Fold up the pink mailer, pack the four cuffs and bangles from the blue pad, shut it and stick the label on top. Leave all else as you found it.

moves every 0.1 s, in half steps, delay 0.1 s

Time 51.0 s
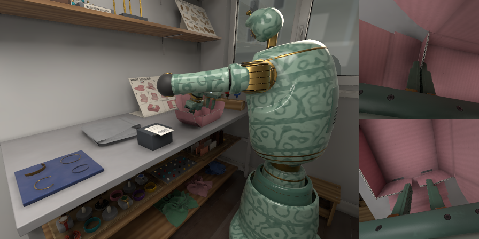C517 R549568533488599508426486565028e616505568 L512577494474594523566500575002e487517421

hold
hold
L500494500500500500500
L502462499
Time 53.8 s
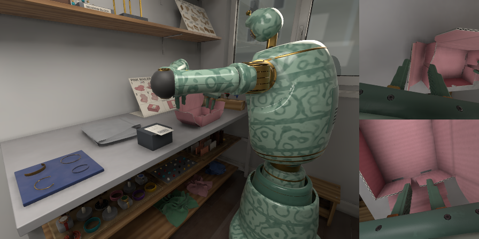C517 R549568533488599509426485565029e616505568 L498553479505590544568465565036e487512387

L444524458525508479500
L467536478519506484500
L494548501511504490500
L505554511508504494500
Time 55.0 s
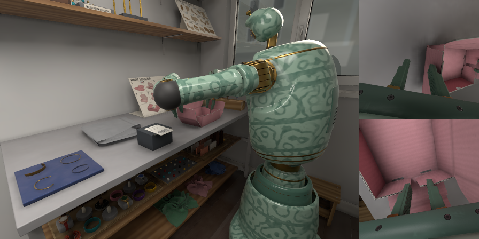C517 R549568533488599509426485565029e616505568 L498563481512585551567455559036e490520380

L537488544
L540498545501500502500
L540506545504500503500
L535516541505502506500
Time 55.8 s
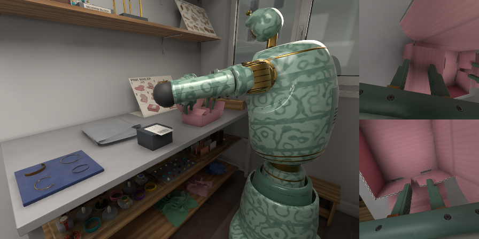C517 R549568533488599509426485565029e616505568 L512566497499585553571463560036e486522400

L500526500503494530500
L499524498501492529500
L499520498498490523500
L498520501497490521500
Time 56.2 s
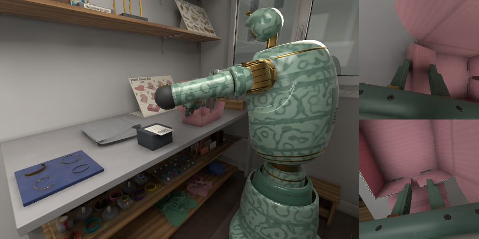C517 R549568533488599509426485565029e616505568 L512570497479581555573476564036e487526404

L498522501498490523500
L496524497496486524500
L494524496496484524500
L492524497497484526500
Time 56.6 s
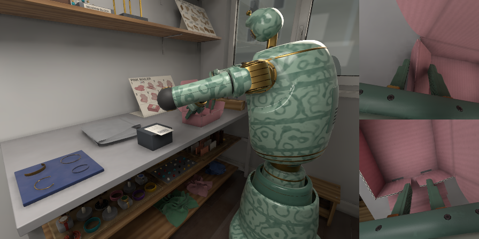C517 R549568533488599509426485565029e616505568 L512574497460576551570490571036e488529412

L492524497496484524500
L494518496496490515500
L495510498496496506500
hold
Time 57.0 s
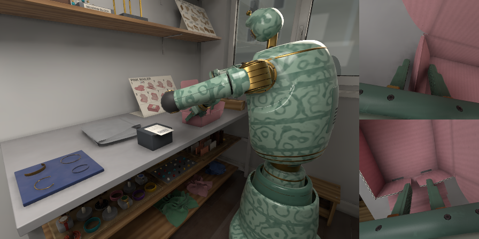C517 R549568533488599509426485565029e616505568 L512577497446570546564499577037e491534420

hold
hold
L490508494493494503464
L488512488490490507500
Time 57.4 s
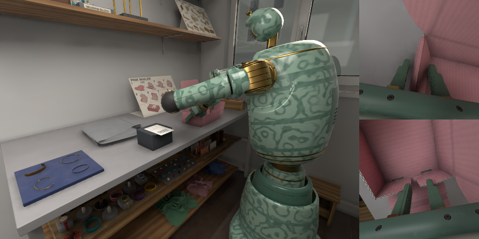C517 R549568533488599509426485565029e616505568 L511577496445570545564501577037e491534420

L488510490492492506500
hold
hold
hold
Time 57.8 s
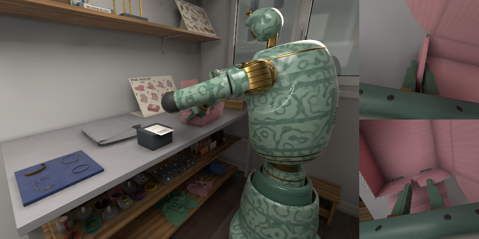C517 R549568533488599509426485565029e616505568 L510577495443571542562504578011e491534421

hold
hold
L493506503495494504507
L492508502495492504500
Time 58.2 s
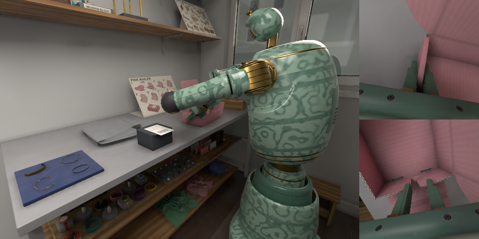C517 R549568533488599509426485565029e616505568 L511578495443571543563503578009e491534421

L492510502495490507500
L494514501495492504507e506502517
L494522501497494504500
L495526503497496504507
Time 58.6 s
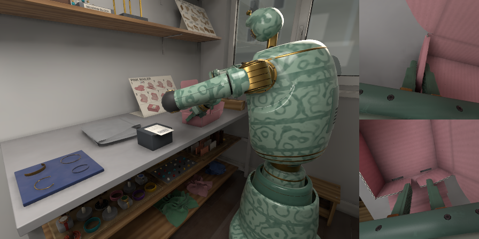C517 R549568533488599510426485565029e616505568 L510578495441570540561505579012e491534422

L495528503
L495526503
L495524503499496503507
hold
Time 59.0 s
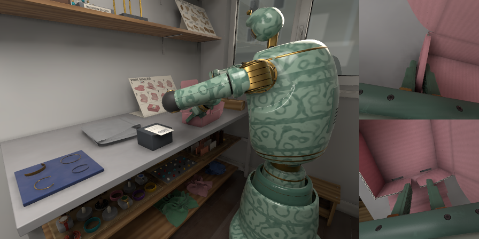C517 R549568533488599510426484565029e616505568 L510579495442571539560506580013e491534422

L493522503
hold
hold
hold
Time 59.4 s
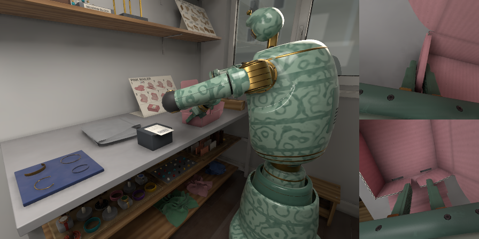C517 R549568533488599510426484565029e616505568 L510579495442572539560505580013e491534422

hold
hold
hold
hold
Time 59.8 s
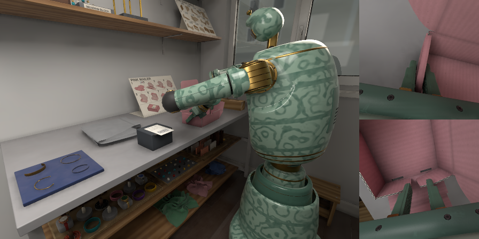C517 R549568533488599510426484565029e616505568 L510579495442572539560505580013e491534422

hold
L493520503501498506500
hold
hold
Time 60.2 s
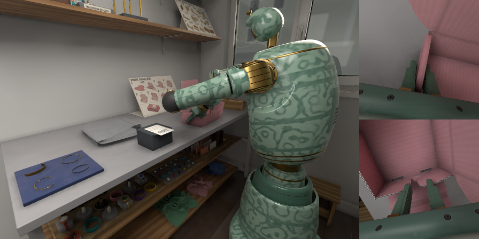C517 R549568533488599509426485565029e616505568 L510579494442572539560506580013e491534422

R502512499498500496507 L493520503501498506517
hold
R502514499497500499500
hold
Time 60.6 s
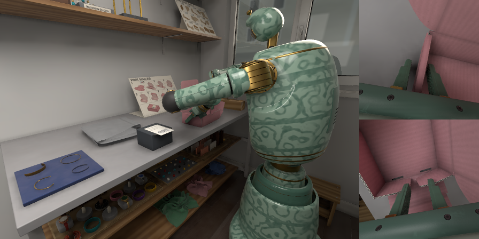C517 R549568533488599509426485565033e616505567 L510579495442572538560506580030e491534423

R502512499
R509484496497504499500
R515446490497510499500
R513436494494528505500
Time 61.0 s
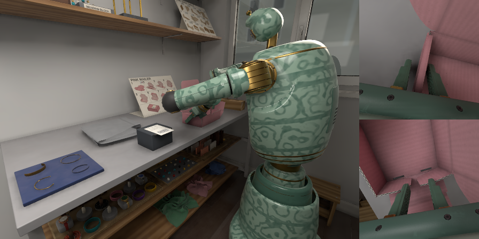C517 R550565532488599508427486567036e616504568 L510579495442572538560506580030e491534423

R507452501489550510500
R503470510486560511500
R500480513486562511500
R499484512486562511500
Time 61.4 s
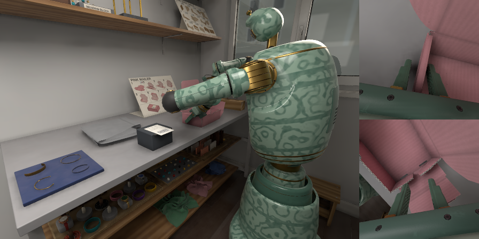C517 R552555533484599505459488590036e622496568 L510579495442572538560506580030e491534423

R499486512486562511500
R498486514486562511500
R498486514486562511500
R498488514486562511500
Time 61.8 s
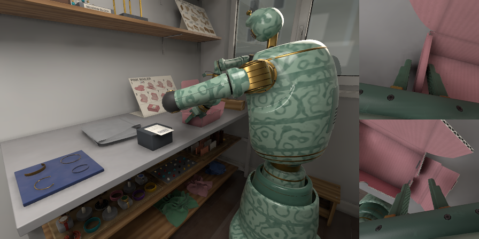C517 R552551535477597504506498600036e627493569 L510579495442572538560506580030e491534423

R498488514486562511500
R498486514486562511500
R499486516488560512500
R499492512493540508500
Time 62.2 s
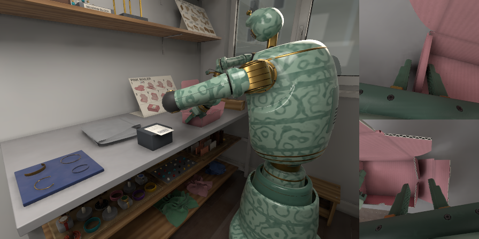C517 R552548538471596506552511585036e631490569 L510579495442572538560506580030e491534423

R497498504496514502500
hold
R498502501500500500500
hold
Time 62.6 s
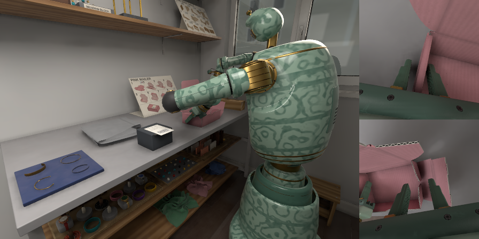C517 R552547539470595507562514577036e633488569 L510579495442572538560506580030e491534423

R500502504
R514510524494498505500
R532520551485494510500
R543524566480492514500
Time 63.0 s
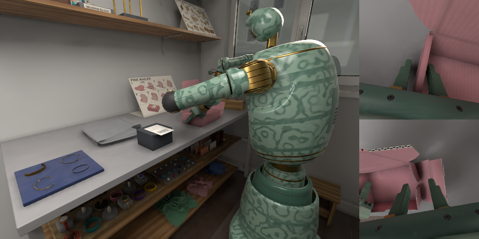C517 R553548541468595505561517577036e636490570 L510579495442572538560506580030e492534423

R543524566478494515500
R543524566480494514500
R542524564482492513500
R524532540484494512500
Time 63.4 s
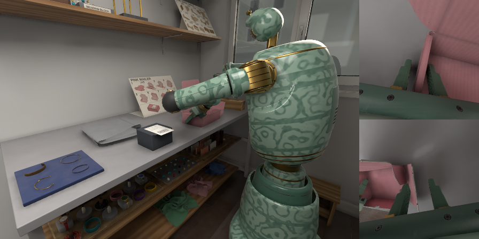C517 R564553558456589487553537576036e658503571 L510579495442572538560506580030e491534423

R503544510489496510500
R491548495492498506500
R489546492492498506500
R483530484
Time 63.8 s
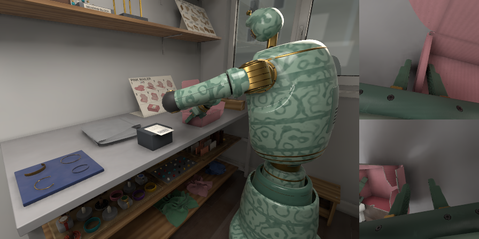C517 R565563560451584478548547574036e664509570 L510579495442572538560506580030e492534423

R475510472
R463488460505502496500
R454470451513504489500e435468512
R451470450512504492500e431466509
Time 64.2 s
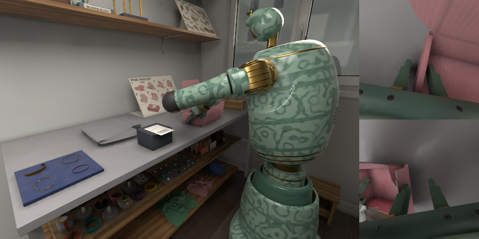C517 R559563553452585479549546574036e659510571 L510579495442572538560506580030e492534423

R456482455e444478505
R458494456
R458502454502498504500
R459516457505500506500
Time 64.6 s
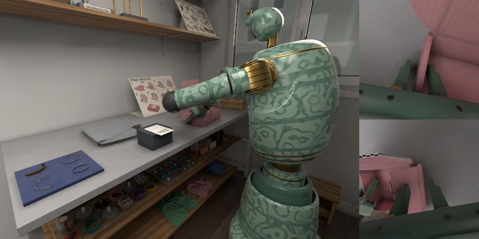C517 R549559542453587483551541576036e645504573 L510579495442572538560506580030e492534423

R466526463508500507500
R479528475513500509500
R489524487520504510500
R496522495524506508500
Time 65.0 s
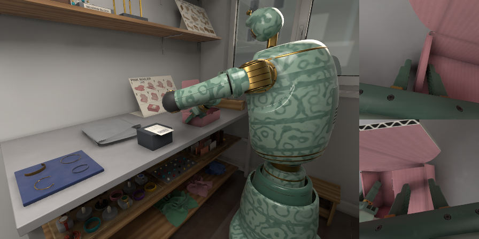C517 R543564535448585492549538579035e636506572 L510579495442572538560506580030e492534423

R500524500529506508500
R501522502528508507500
R498520501523510502500
R498520501522510500500
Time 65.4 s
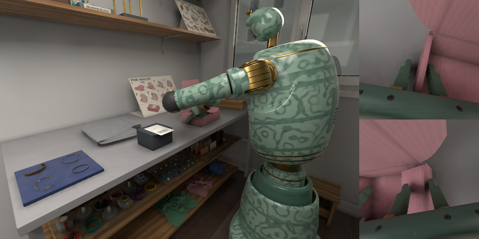C517 R543568534443581512552525582036e632508572 L510579495442572538560506580030e492534423

R499520503522510500500
R500522504522512500500e455506489
R501524506525514501500e446506484
R502524508527516500500e445514482
